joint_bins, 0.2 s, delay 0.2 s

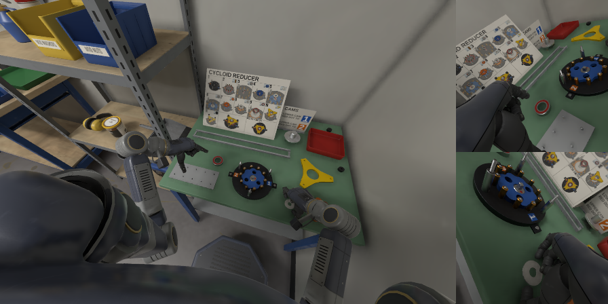R joints 20 -15 -8 116 24 -74 -46, 361 -171 -3, 0 0 -100, 85 52 0, 30, tips 16 16 107, 16 78 107, 6 44 74, -10 40 66, -21 39 60. L joints 48 9 -13 118 50 -104 -38, 387 239 127, 5 -26 -97, -86 48 -17, 72, tips 15 13 123, 15 -105 124, 6 -43 74, -10 -40 66, -21 -39 60. Torso joints 632. Base. Head 16 54. Camera 101 21 644, 57 16 -81, 28 -96 0

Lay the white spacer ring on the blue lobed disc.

128 128 128 128 128 128 128 55 129 129 128 129 126 129 128 128 128 128 128 128 128 128 128 128 128 128 128 128 128 128 191 128 128 128 128 128 128 128 128 128 128 128 128 128 128 128 128 128 128 128 128 128
